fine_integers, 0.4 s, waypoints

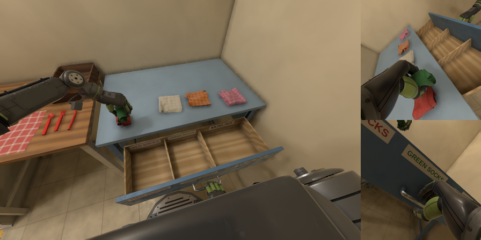R 160 -180 663, 63 1 -78, 78 -1 63, 28, tips 15 25 124, 21 68 125, 4 68 125, -12 69 121, -27 71 109. L 534 144 913, 0 1 -100, 0 100 1, 12, tips 15 -34 124, 22 -61 126, 4 -61 125, -13 -57 122, -27 -57 109. Base. Head -15 52. Camera 94 -20 1369, 59 -16 -79, -26 -97 0
16003,-17982,66298,18326,18277,6573,2804,1521,2526,12443,2082,6846,12524,367,6815,12539,-1217,6913,12132,-2749,7113,10882,53395,14389,91280,25,-31400,-192,1235,1523,-3374,12383,2175,-6090,12563,384,-6128,12537,-1293,-5695,12213,-2726,-5737,10914,0,0,0,-2632,9090

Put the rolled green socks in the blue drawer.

14762,-18496,67735,18323,18089,6725,2896,1516,2457,12425,2073,6816,12494,384,6870,12535,-1220,6907,12135,-2760,7115,10880,53392,14377,91294,29,-31392,-205,0,1699,-4867,11857,2061,-5172,12260,405,-5678,12381,-1259,-5623,12121,-2721,-5732,10915,-4,2,0,-2646,9090
